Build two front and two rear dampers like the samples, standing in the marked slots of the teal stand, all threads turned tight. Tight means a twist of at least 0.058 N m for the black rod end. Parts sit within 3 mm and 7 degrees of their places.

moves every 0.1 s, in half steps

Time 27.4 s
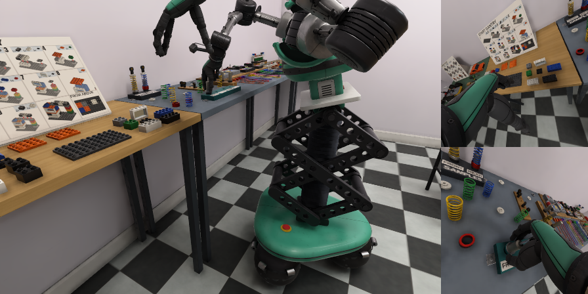C524 R489549517497600502465497594035t515521624i523572626m506571625r490541562l478540556e532472564 L480504408501600500599499488096t515512623i521394624m504394625r487393622l472396602e563500363

hold
Rm500502500r500500502l500500502
R500490500t501500500i500499500m501500500r500500502
R500476500500498500500m500499500e507482500
R499460498500496500500m500499500r500499501l501500501
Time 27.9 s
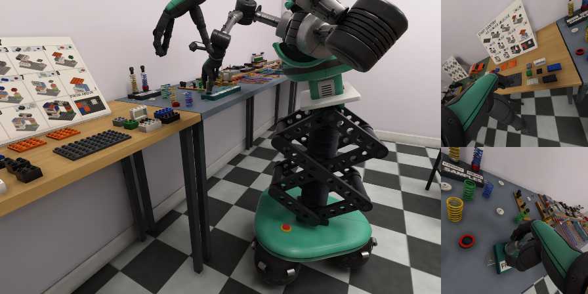C524 R488547517497600502465497594038t515520624i523573626m507573625r490541565l478540559e532470564 L480504408501600500599499488096t515512623i521394624m504394625r487393622l472396602e563500363

R493446498500494500500r500499501
R477440493499492498500
R450440487499490498500
R427450480500490497500
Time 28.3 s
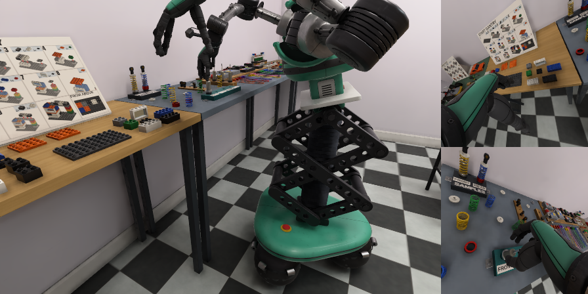C524 R483535515497600502460497592038t515520624i523573626m506573625r490540566l479539559e534466563 L480504408501600500599499488096t515512623i521394624m504394625r487393622l472396602e563500363

R408464474500490497500
R397480470499488498500
R393496468497488500500e470542440
R404512472497488500500e468566444
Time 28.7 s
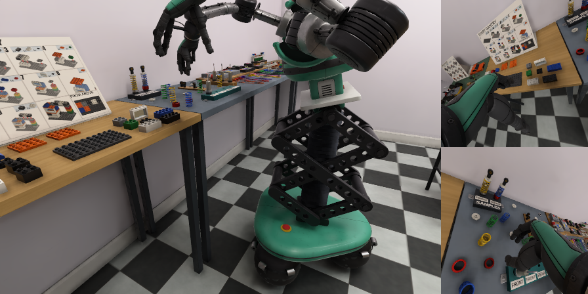C524 R463530510500600501453499588038t515520624i523573626m506573625r490540566l479540559e529471552 L480504408500600500599500488096t515512623i521394624m504394625r487393622l472396602e563500363

R421530479499490498500e473572451
R445534487500492500500e483562465
R471536492e490550483
R488524497500498503500e493534498
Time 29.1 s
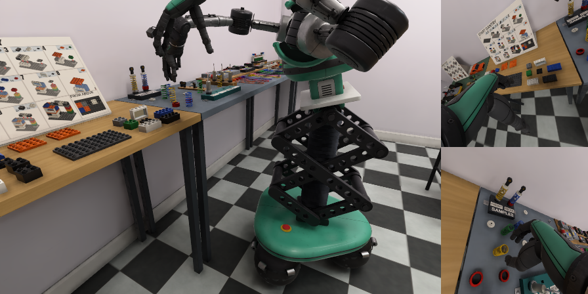C524 R450536506502600501448500585038t515520624i523573626m506573625r490540566l479540559e525484544 L480504408501600500599499488096t515512623i521394624m504394625r487393622l472396602e563500363

R497514500
hold
hold
hold
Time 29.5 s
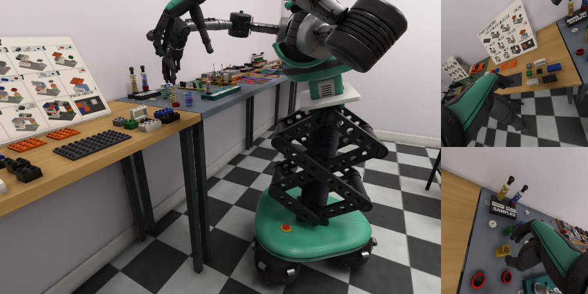C524 R450538506501600500447500585038t515520624i523573626m506573625r490540566l479540559e524486544 L480504408501600500599499488096t515512623i521394624m504394625r487393622l472396602e562500363

R500514500
R499530498e498528501
R502538499e497536502
R502536499t500503500i500496500m500497500
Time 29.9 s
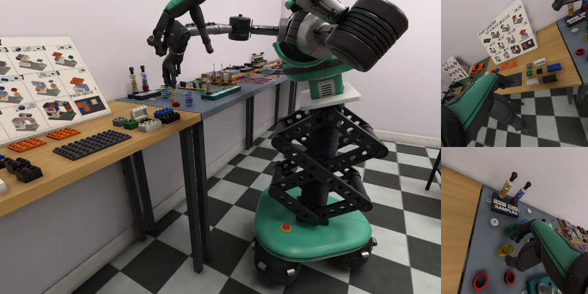C524 R450542506501600500447500585038t515520624i523573626m506573625r490540566l479540559e524490545 L480504408501600500599499488096t515512623i521394624m504394625r487393622l472396602e563500363

R500526500t500508500i500494500m500492500
R500512500t500510500i500494500m500495500
R500504500t500504500i500494500m500495500
Rt500504500i500495500m500496500
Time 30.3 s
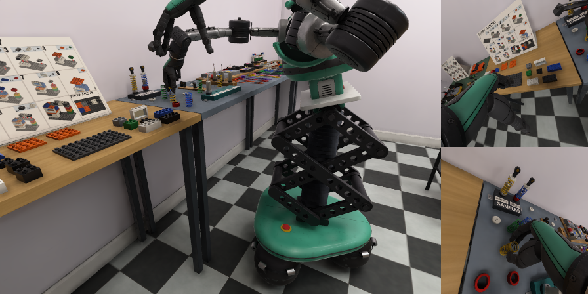C524 R450547506500600500447500585023t515528624i523566626m506567625r490540566l479540559e524492544 L480504408501600500599499488096t515512623i521394624m504394625r487393622l472396602e563500363

Rt500501499i500498499m500499499
Rt500507498i500498499m500498499r500501498l500500498
Rr500500497
Ri500497499m500497499l500500497
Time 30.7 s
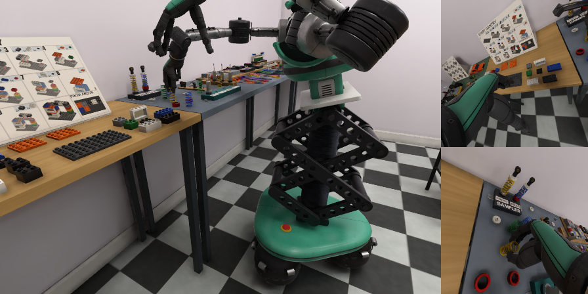C524 R450547506500600500447500585021t515529624i524565625m506566625r490540564l479540558e524492544 L480504408501600500599499488096t515512623i521394624m504394625r487393622l472396602e563500363

Rt501506499r500500497
Rr500500497l500500498
Rl500501498
Rr500500497l500501498
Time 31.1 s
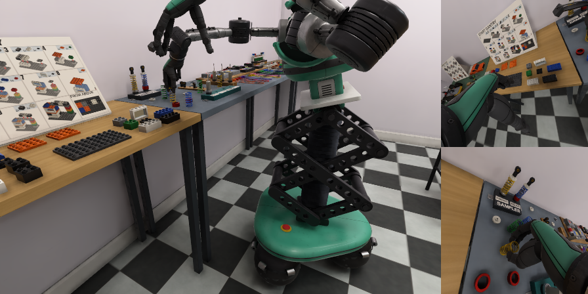C524 R450547506500600500447500585021t515529624i524564625m507565625r491540561l479540556e524492544 L480504408501600500599499488096t515512623i521394624m504394625r487393622l472396602e563500363

R501496502
R503484500r499501498l500501498
R506468501
R516448505
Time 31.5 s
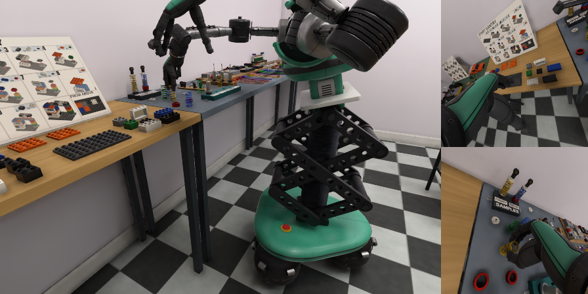C524 R450544506500600500447500585021t515529624i524564625m507565625r490541559l478541553e524491545 L480504408501600500599499488096t515512623i521394624m504394625r487393622l472396602e563500363

R530434510r500501499
R548424514e511458547
R562422516e517444552
R573424520e527422552
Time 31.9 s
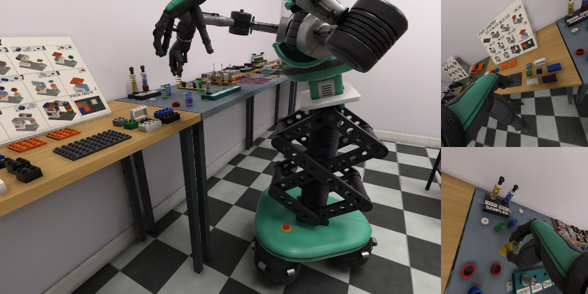C524 R459529508500600500447500585021t515529624i524564625m507565625r490542558l478541553e526482554 L480504408501600500599499488096t515512623i521394624m504394625r487393622l472396602e562500363

R579430521e535410549
R585438523e547406545
R587446525e554410542
R581460524e553426537
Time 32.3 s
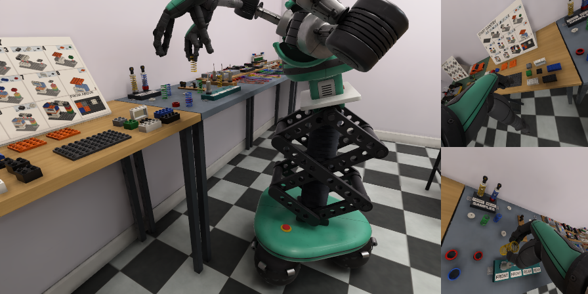C524 R476516513499600500447499585021t515529624i524564625m507565625r490542558l478541553e535464564 L480504408501600500599499488096t515512623i521394624m504394625r487393622l472396602e563500363

R573476520e546446531
R550494513e530466517
R529504508e519478508
R512514503e508492504
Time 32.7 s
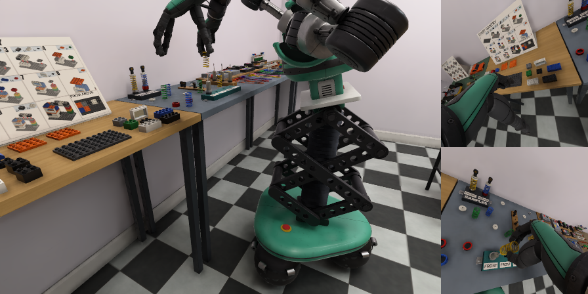C524 R488514516500600500448500585021t515529624i524564625m507565625r490542558l478541553e543455568 L480504408501600500599499488096t515512623i521394624m504394625r487393622l472396602e563500363

R506516501
R503514500
hold
hold
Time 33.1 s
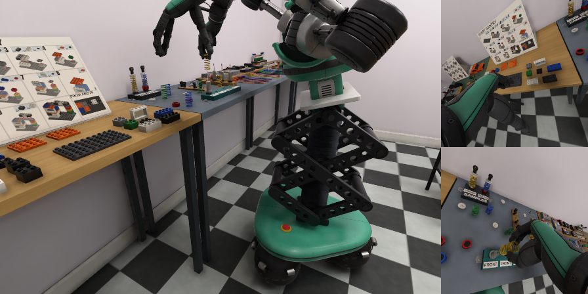C524 R488516516501600500448500585021t515529624i524564625m507565625r490542558l478541553e543456568 L480504408501600500599499488096t515512623i521394624m504394625r487393622l472396602e563500363

hold
R502502499
R502508499
R501520502
R501532502
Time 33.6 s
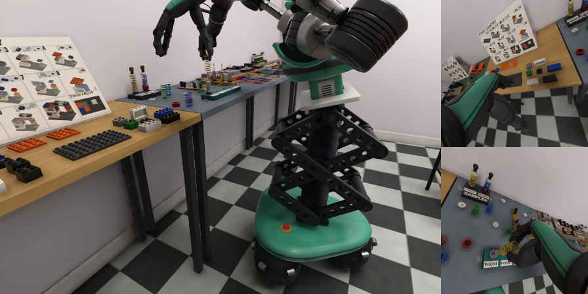C524 R489518516501600500448500585021t515529624i524564625m507565625r490542558l478541553e542456568 L480504408501600500599499488096t515512623i521394624m504394625r487393622l472396602e563500363

R500544500t502506499r500501499
R500548500
R500542500
R500532500e494506495
